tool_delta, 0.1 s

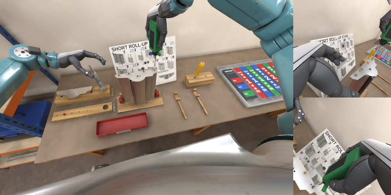R 34 227 412, -2 100 4, -54 -4 84, 36, tips 14 20 124, 23 70 125, 6 71 125. L -218 325 366, 82 50 -27, -31 0 -95, 76, tips 15 -2 125, 24 -94 126, 6 -93 125. Base. Camera 623, 0 84 55, 100 0 0

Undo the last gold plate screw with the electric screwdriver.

R499499512501500500485t503532491i499484496m499485495 L499499500500500500498t500503499i500500499m500499500 B500500500
